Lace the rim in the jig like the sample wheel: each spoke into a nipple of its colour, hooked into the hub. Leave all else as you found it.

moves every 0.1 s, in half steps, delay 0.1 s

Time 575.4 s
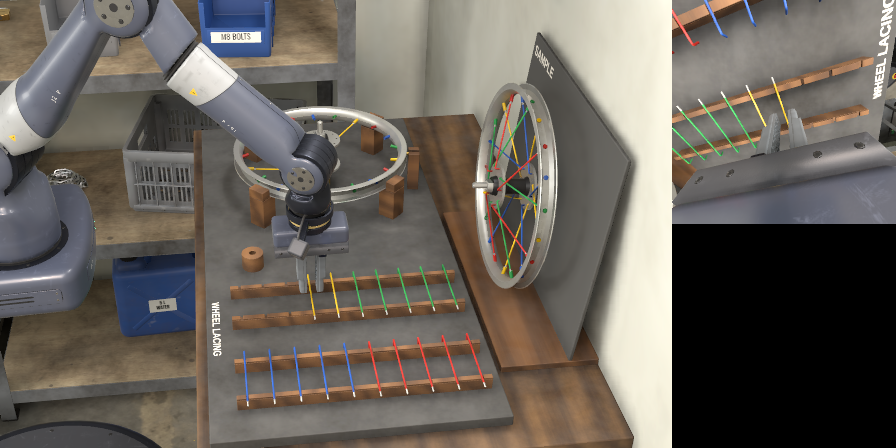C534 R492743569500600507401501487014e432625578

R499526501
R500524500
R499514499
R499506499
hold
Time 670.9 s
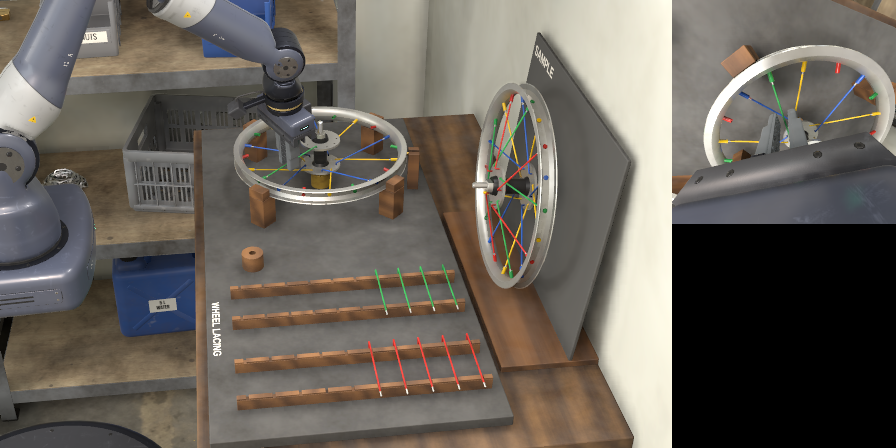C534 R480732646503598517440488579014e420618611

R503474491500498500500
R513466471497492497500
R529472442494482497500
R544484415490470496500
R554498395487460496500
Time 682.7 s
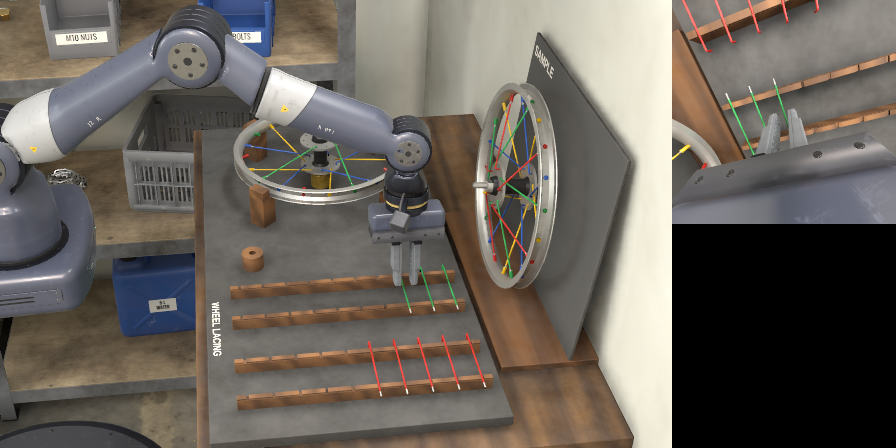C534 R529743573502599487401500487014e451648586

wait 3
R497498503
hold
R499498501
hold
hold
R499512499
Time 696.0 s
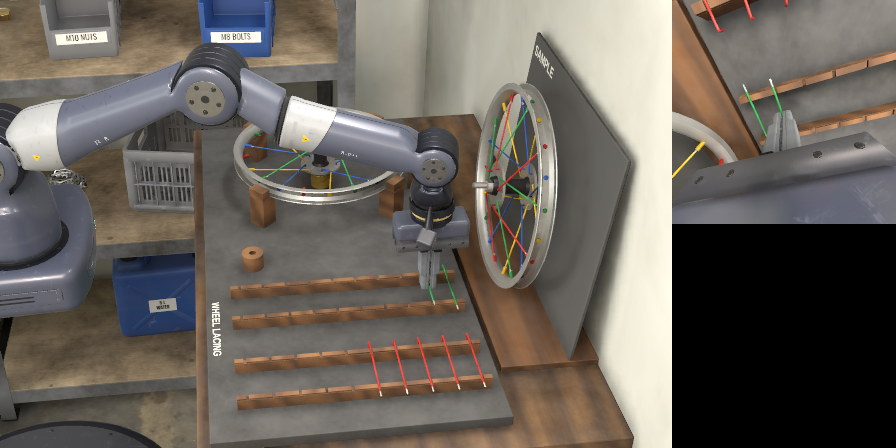C534 R538745575501600500401501486001e456660583

R453464568496436496500
R444464581493416496500
R441464584491406495500
R443468579490404496500
R446468576489402498500
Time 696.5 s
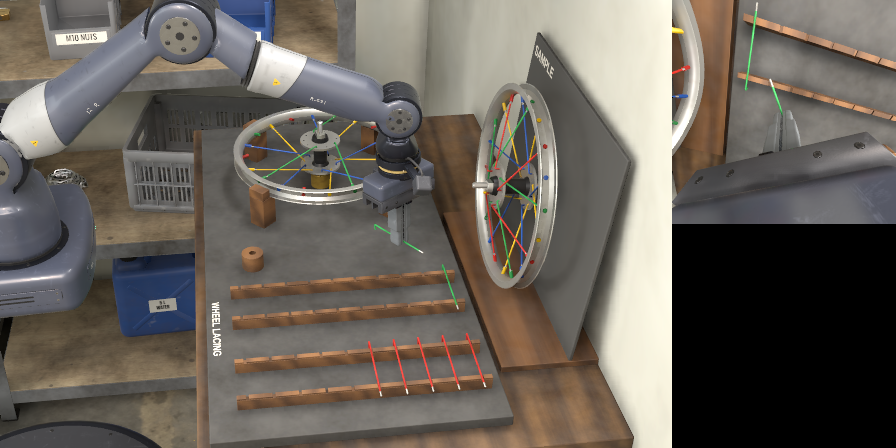C534 R524734596506600496436501423001e443636596

R452468570487406499500
R453468568486406501500
R453468568484404499500
R452468567483404501500
R453468565483404503500
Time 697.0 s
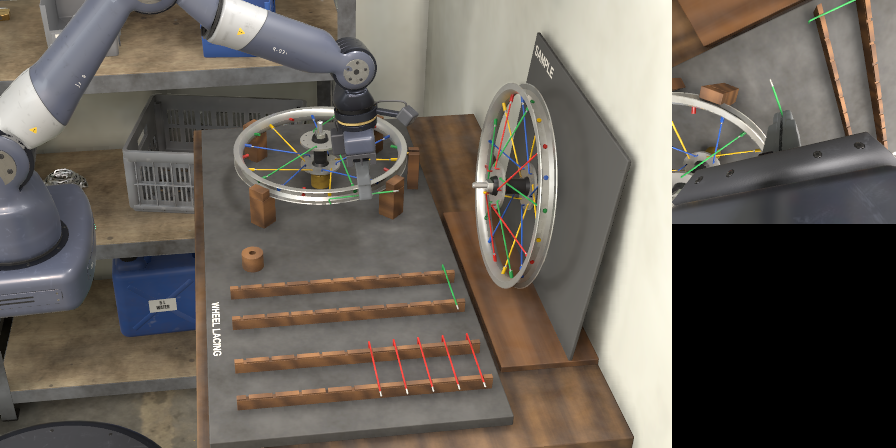C534 R513727614513599491513490401001e433626604

R453470565482404505500
R454472564479406505500
R454472567476406505500
R453472568478406506500
R452476567476406508500
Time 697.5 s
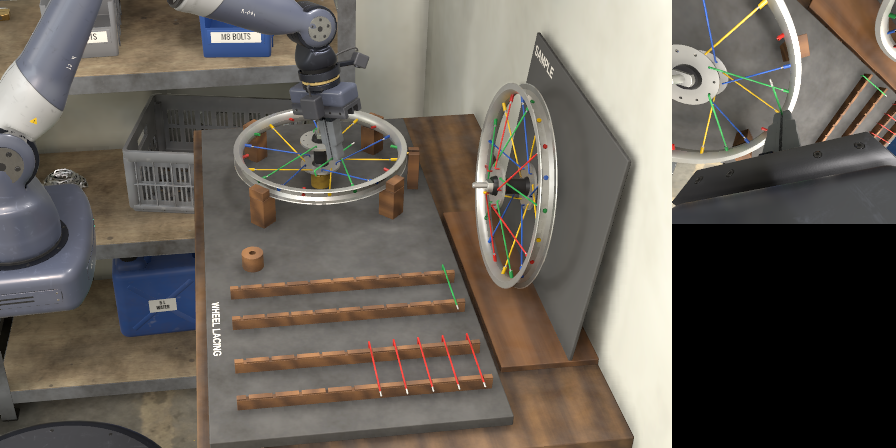C534 R500719632519597486585477452001e421619612

R452480570475406509500
R448486574472408510500
R446492576472410510500
R445506580474414511500
R449522575476422511500
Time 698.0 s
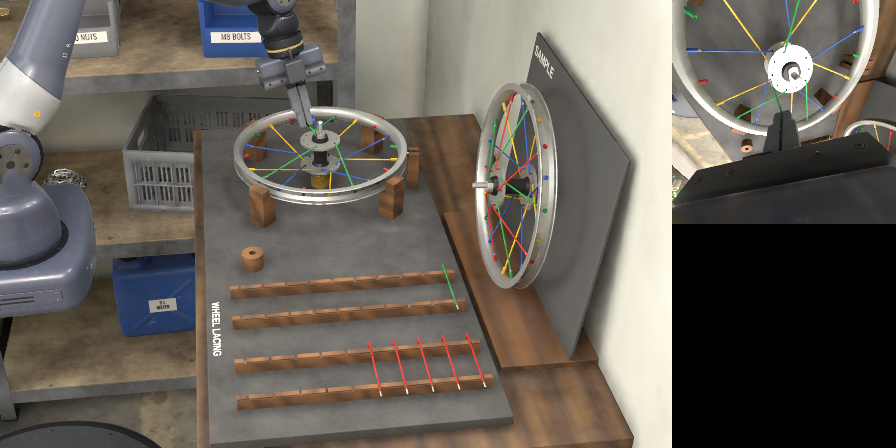C534 R487714653525595481590484541001e412616621

R458542562481440509500
R470556544486460506500
R484556523493478502500
R492544509499492501500
R496522499
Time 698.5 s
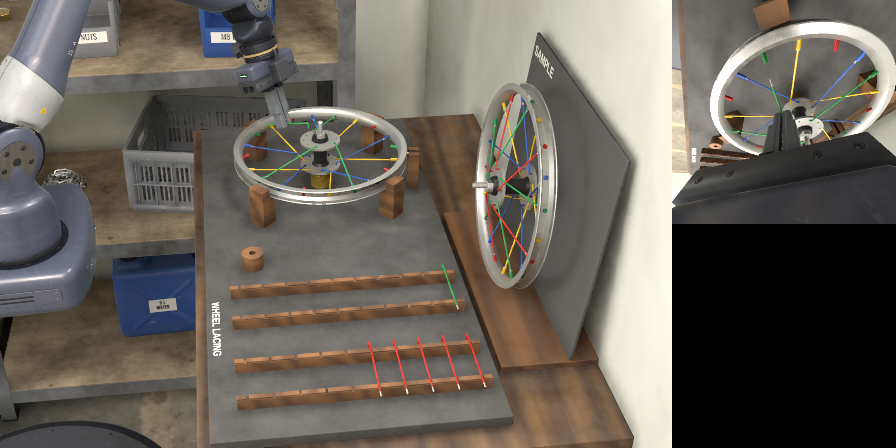C534 R477726668529593479560500580001e412621631

hold
hold
R500500497
hold
R499502499
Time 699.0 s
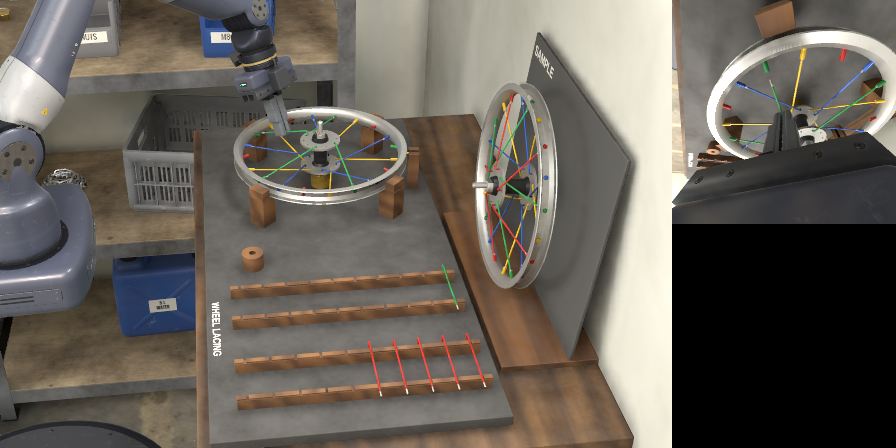C534 R477729668529593479559500580001e413622633

R497504500
R496506502501500501500
R494504500
R494502500
R496500502
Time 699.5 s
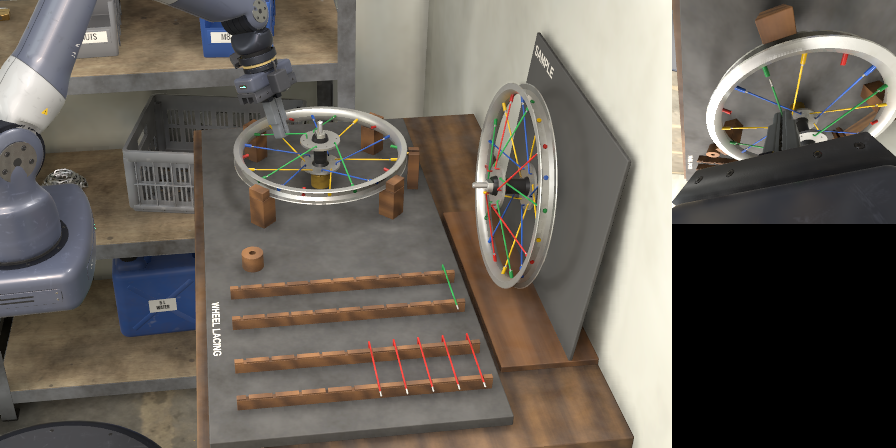C534 R476731669528594479560500580001e413623633

R496500502
R494500500501498501500
R494500500
R494500500501500501500
R497502500
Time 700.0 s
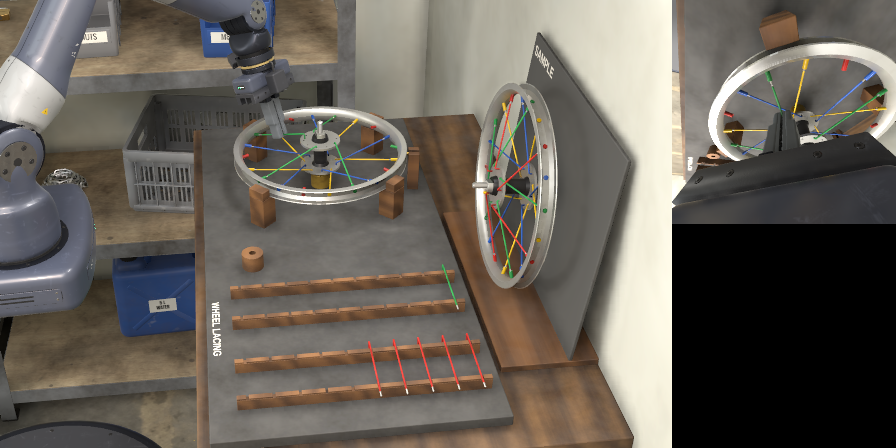C534 R475731670527594480559500581001e413623633

R499500499501500501500
R499500499503500503500
R500500497
R500500497501500501500
R500500497501500501500
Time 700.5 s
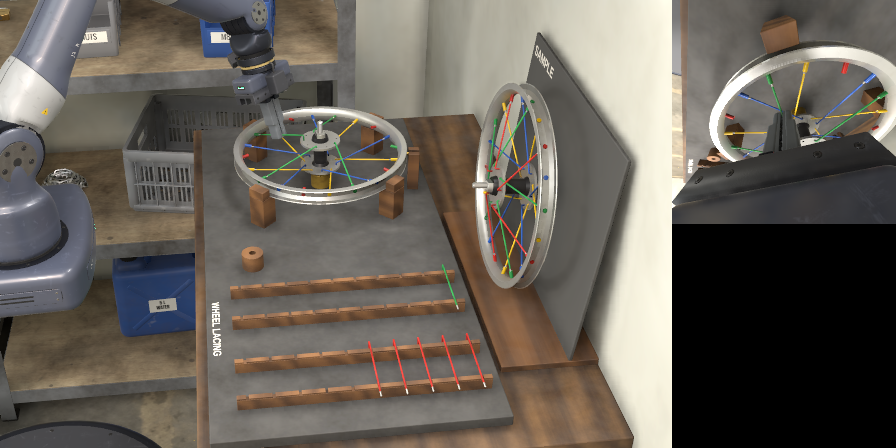C534 R475732670526595481559500581001e413623633

R499500499503500503500
R499502499504500504500
R499502499504500504500
R499502499504500504500
hold
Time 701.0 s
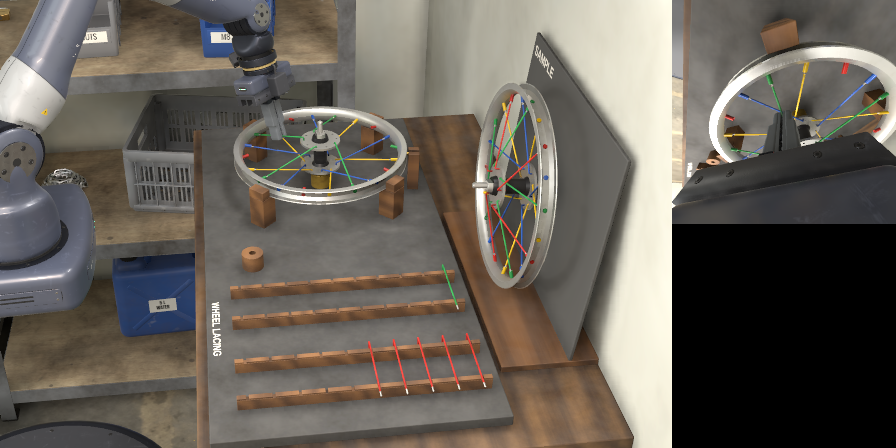C534 R475732670523596484559499581001e414623632

hold
hold
hold
R500500497
R501500496
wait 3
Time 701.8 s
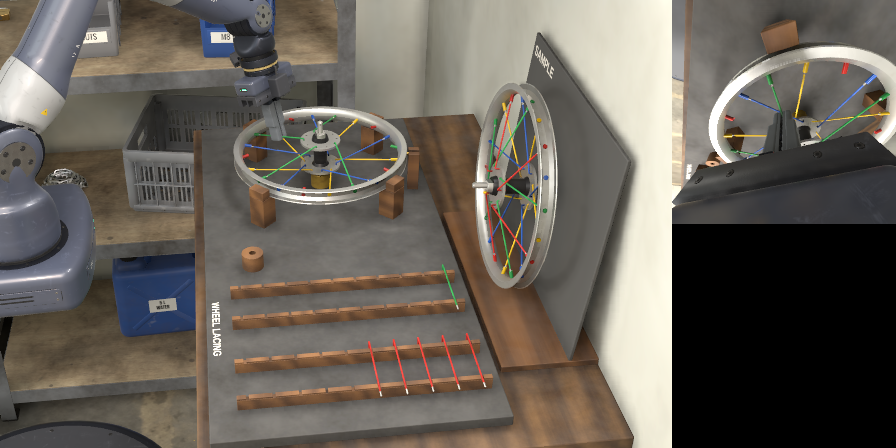C534 R475732670522596485559499581001e414623632

R500500497500500500513
hold
hold
hold
R500488494500502500500
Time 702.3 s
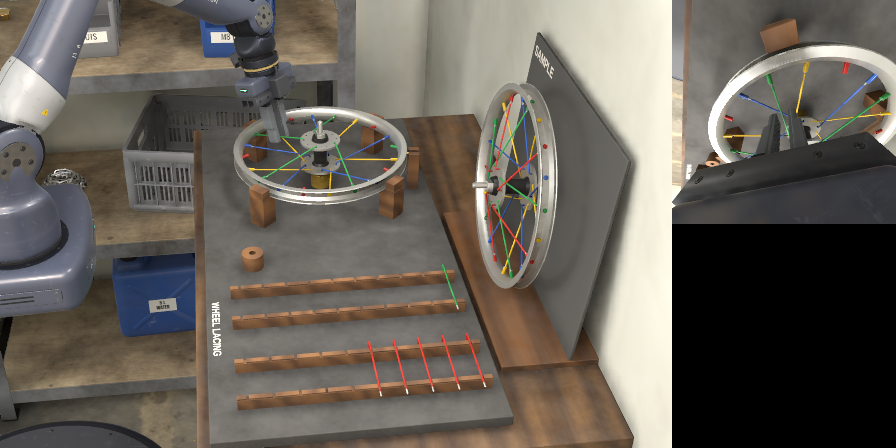C534 R475733670522596485559499581014e414623632

R501468493500504500500
R512454481503514497500
R528452461508530494500
R546460439515552490500
R557474424519572485500
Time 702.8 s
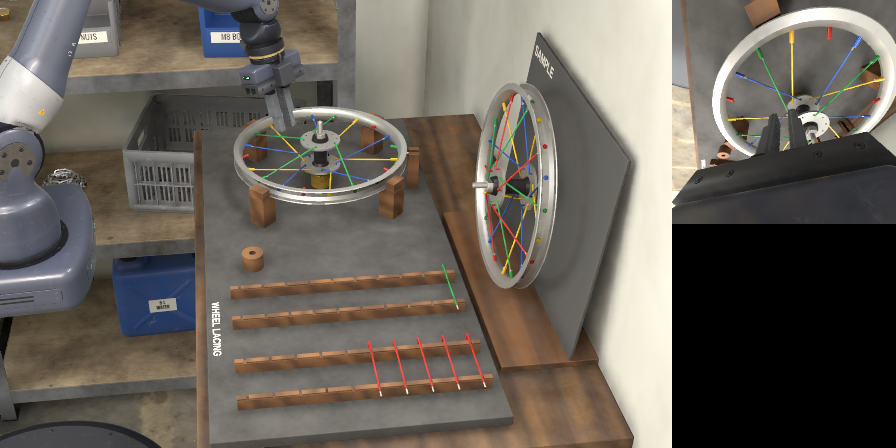C534 R479723664522596485572494569014e413619628

R561486417521584484500
R559494419522588482500
R558498423523588484500
R555502429523588484500
R554506430525588482500
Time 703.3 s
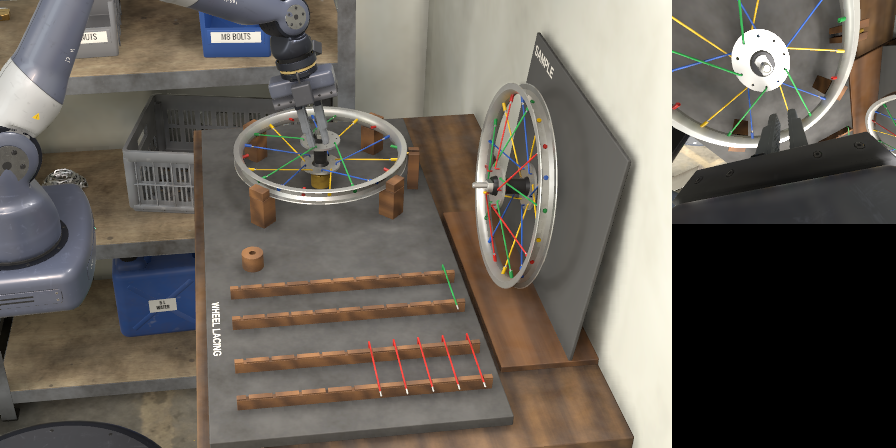C534 R497721641526596486595472485014e419618616

R548508433526586483500
R548508433526588483500
R550508434528588485500
R549508436528586485500
R547510435528586485500
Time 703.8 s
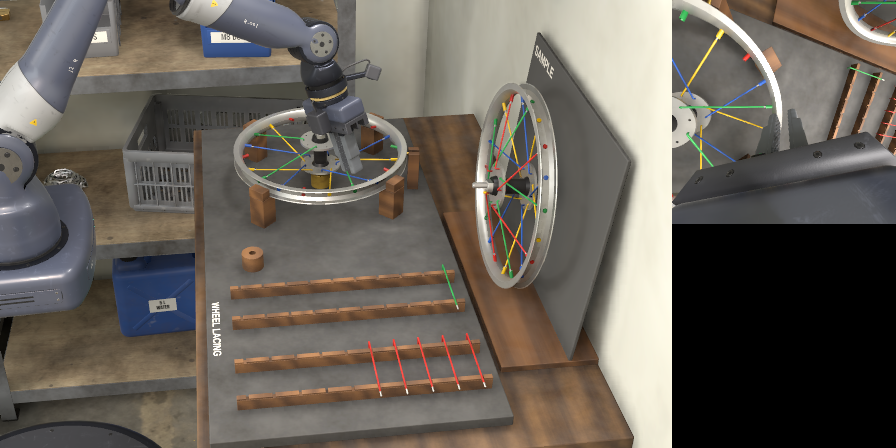C534 R510723625529595488554474420014e424620610

R550510434528586485500
R550512434529588486500
R550512434531586485500
R551514433531586485500
R551514430532586486500
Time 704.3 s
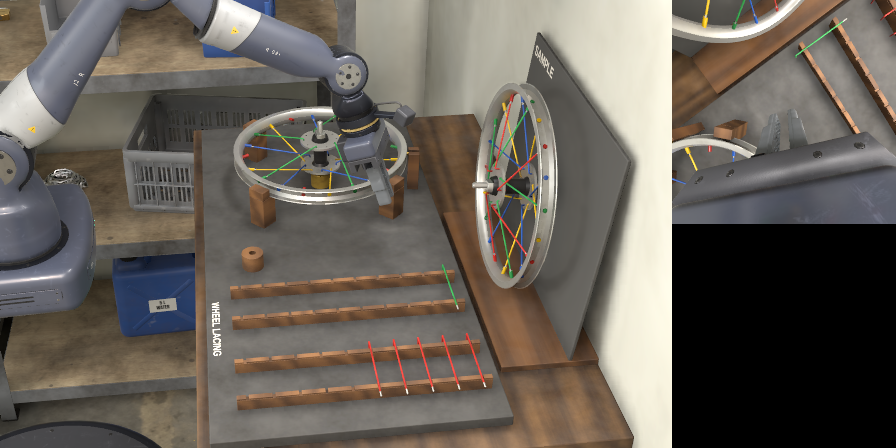C534 R524727607533594489474498403014e433626602

R554516427532586486500
R557518424532586486500
R561522420533586487500
R559530421531578488500
R555538429526566489500
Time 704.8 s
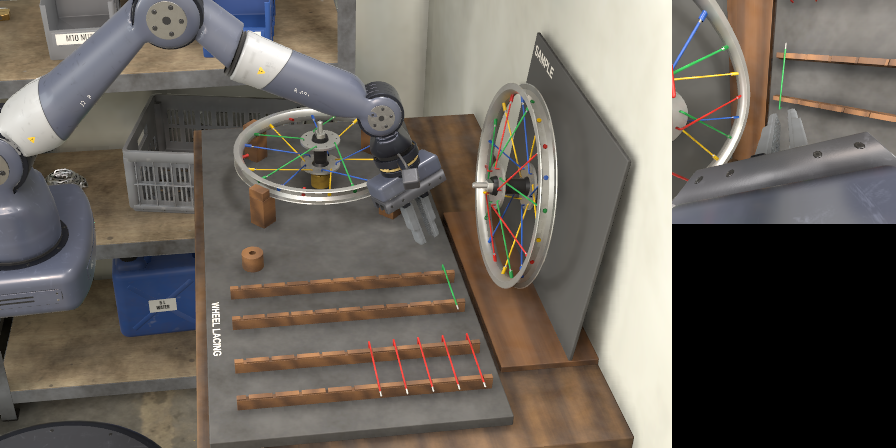C534 R540733586535593491415528456014e443636592

R542542446519548491500
R523544467511526494500
R508532486504510498500
hold
R499500501
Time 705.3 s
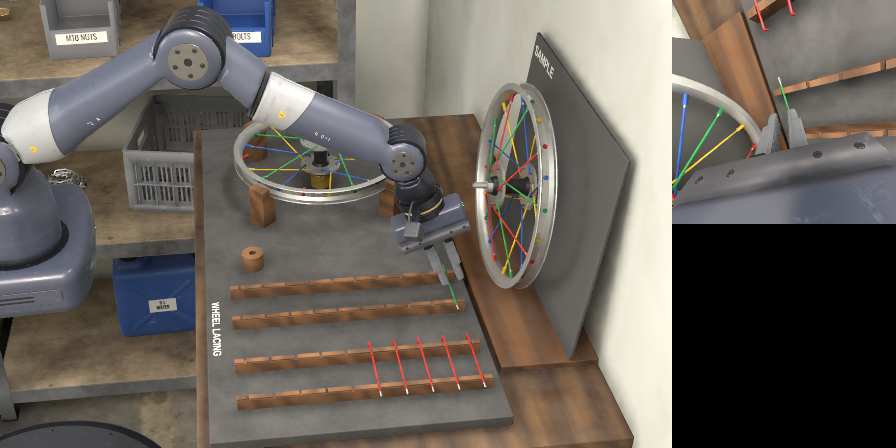C534 R548743575537593491407536488014e451648586

hold
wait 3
R497498500
R496498502
hold
hold
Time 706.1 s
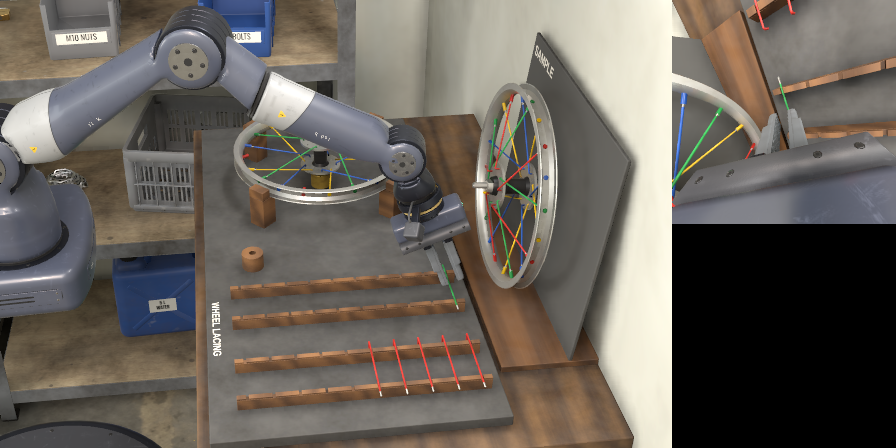C534 R548743576537592491407536488014e451648586

hold
R500510500
R500522500
R497524500
R497518500
R499508499500500500500
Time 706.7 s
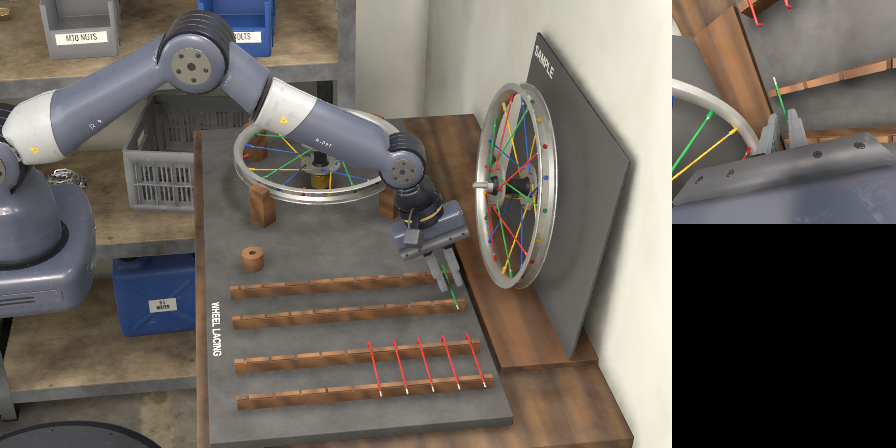C534 R547748576537593491407536487014e452650586

R500502500
hold
hold
R497498500500500500486
hold
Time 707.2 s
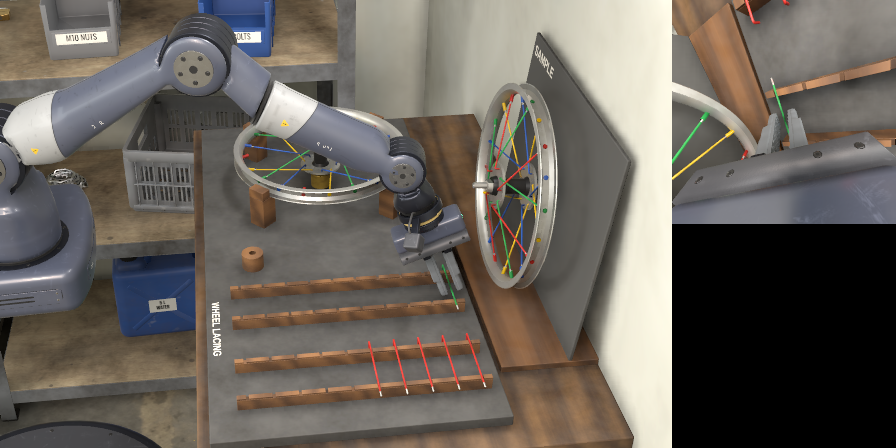C534 R548749576537593491407536487014e453651586

hold
hold
R499496499
R497480500
R496464504500498500500
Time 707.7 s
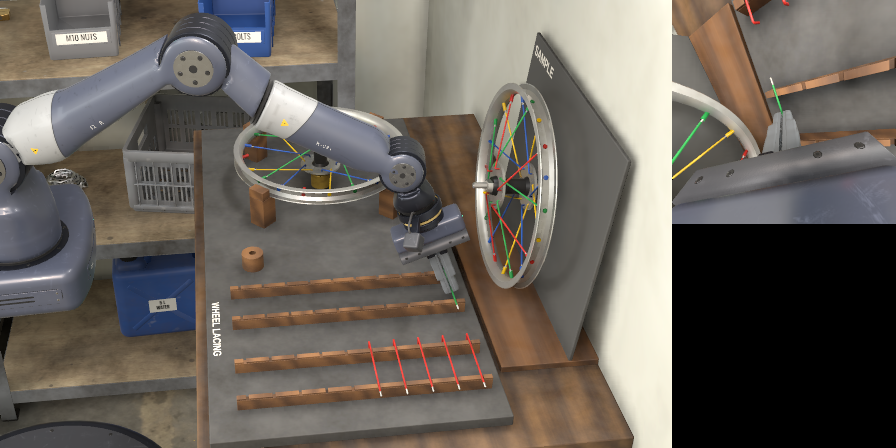C534 R548747576537593491407535488001e452650586

R488458524500492503500
R479460549500484508500
R468462579501474514500
R458464601501462517500
R452460614504452520500
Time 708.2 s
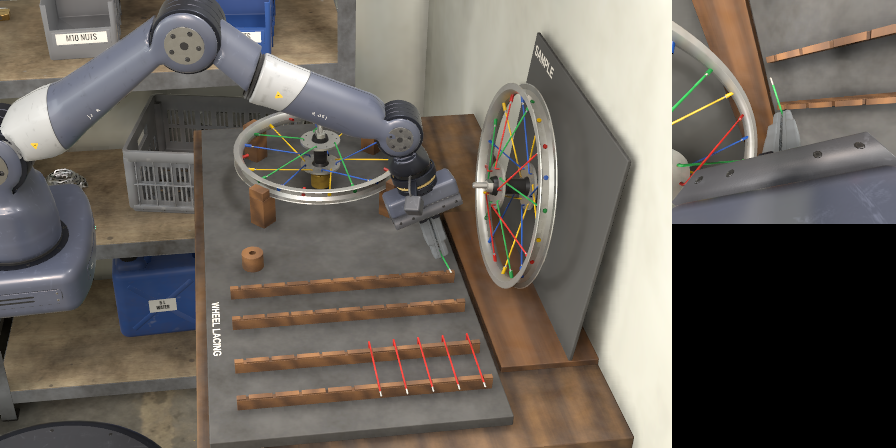C534 R542738590530595496408528473001e449644590

R450460615505448521500
R452458616508444521500
R451460618512440519500
R452460616515438516500
R452460616516440515500
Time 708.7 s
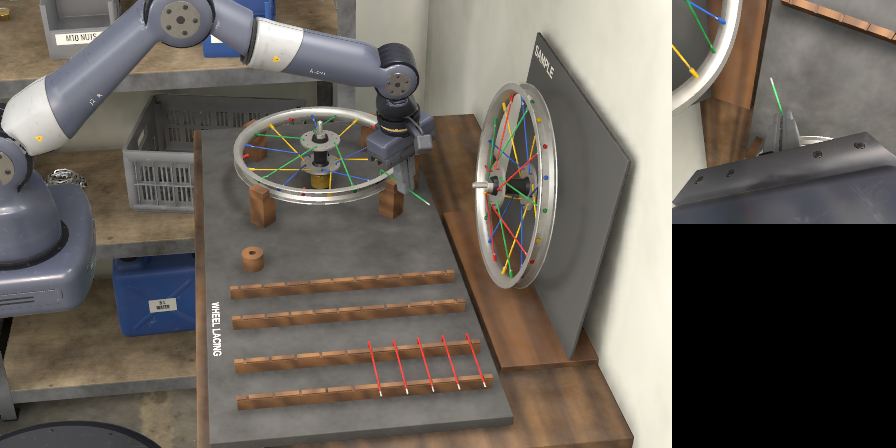C534 R530727621510599513429517431001e445639601

R449464619519440515500
R451472618522442512500
R451484618523446508500
R453498612521454506500
R461516592519464504500
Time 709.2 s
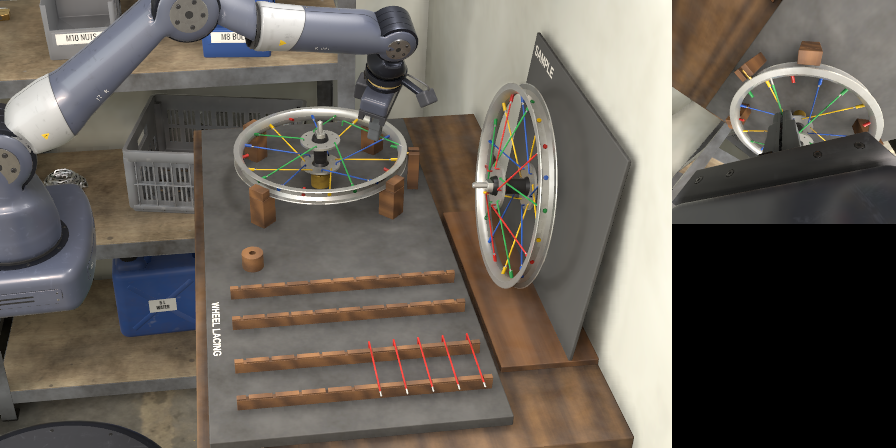C534 R517721654488595530471526408001e445642611

R470530570514476502500
R482538540509488503500
R492536517504494501500
R496522504
hold
